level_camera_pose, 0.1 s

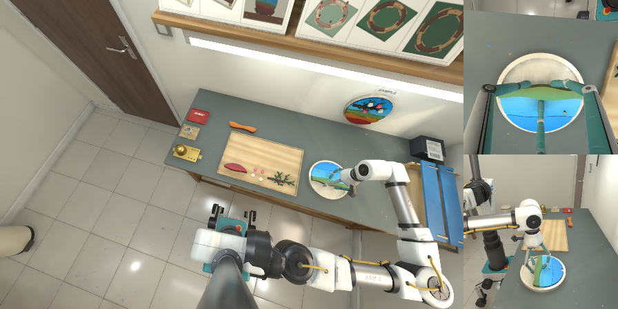R 536 908 180, 0 100 2, -73 -1 69, 50, tips 0 -31 199, 27 15 200, -27 16 200. Base. Camera 944, -1 93 36, 100 1 0
R634727295500600502427499569050t500500500i500500500m500500500 B500500500

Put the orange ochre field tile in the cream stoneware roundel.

R633723296500600502426499567041t500503500i496498500m504497500
